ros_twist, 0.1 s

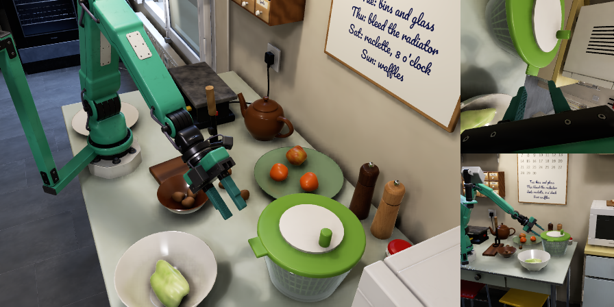R 500 -261 207, 72 -38 -58, 63 1 78, 40. Camera 706 -834 821, -28 74 -61, 94 35 0

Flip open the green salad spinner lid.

twist: {linear: {x: 0.031, y: -0.027, z: -0.066}, angular: {x: 0.44, y: -0.27, z: -0.34}}
gripper: {position: 0.040}
